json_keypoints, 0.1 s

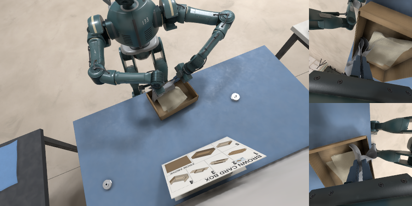R 418 23 918, -25 -7 -97, -93 -25 26, 10. L 370 148 891, -9 -60 -79, 92 25 -30, 4. Base. Camera 907 -5 1776, -43 0 -90, 23 97 -11
{"right": {"points": [447.9, 30.7, 1033.4, 431.9, 26.3, 913.6, 403.9, 18.8, 921.4]}, "left": {"points": [381.2, 220.2, 986.2, 380.9, 150.7, 887.7, 358.9, 144.8, 894.8]}, "base": [0.0, 0.0, 0.000]}

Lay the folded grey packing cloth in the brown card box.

{"right": {"points": [459.7, 33.7, 1021.5, 439.3, 28.5, 902.7, 416.0, 22.2, 909.6]}, "left": {"points": [392.7, 222.7, 974.9, 387.8, 152.4, 877.2, 369.5, 147.5, 883.7]}, "base": [0.1, -0.3, 0.000]}
